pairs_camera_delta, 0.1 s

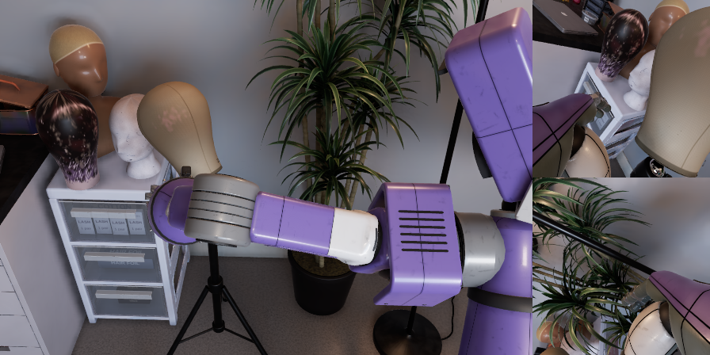R 497 -121 1030, -100 0 9, 9 -30 95, 96, tips 15 -12 123, 21 106 124, 4 106 125, -13 107 122. L -184 38 1156, 45 -4 89, 89 9 -44, 96, tips 15 37 106, 21 -130 107, 4 -131 108, -12 -131 105. Camera 1574, 1 -80 -60

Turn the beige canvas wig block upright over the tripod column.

R: position x=+0 y=+0 z=+0 | L: position x=-16 y=-14 z=+3 rotation rx=+6.9 ry=+1.8 rz=-6.4 thumb thumb_x=+0 thumb_y=+0 thumb_z=+0 middle middle_x=+0 middle_y=+0 middle_z=-1 ring ring_x=+0 ring_y=+0 ring_z=+0
